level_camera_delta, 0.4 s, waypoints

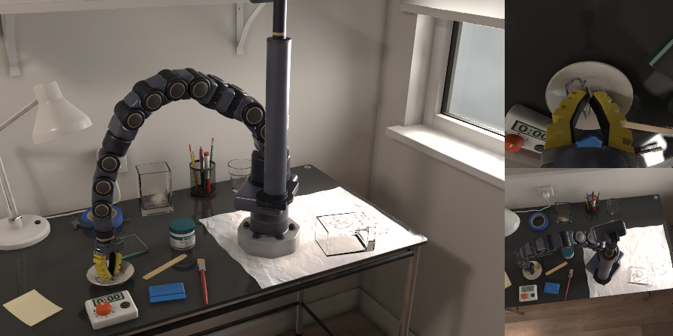R -330 740 1116, 1 100 0, 51 -1 86, 2. Camera 766, 0 39 92, 100 -1 0

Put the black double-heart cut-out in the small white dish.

R499500500500499500523
